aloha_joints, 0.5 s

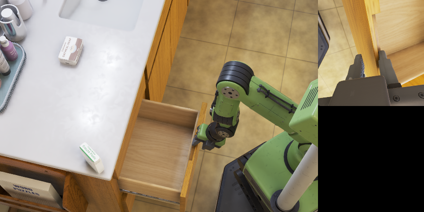R joints -35 54 5 135 2 -30 -97, 293 229 579, 26 25 -93, 66 66 36, 29. Torso joints 10. Camera -249 663 2283, 39 -20 -90, -51 -86 -3
[-0.602, 0.944, 0.095, 2.356, 0.035, -0.524, -1.701, 0.31, 0.010]

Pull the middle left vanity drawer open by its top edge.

[-0.601, 0.886, 0.085, 2.479, 0.056, -0.333, -1.690, 0.30, 0.010]
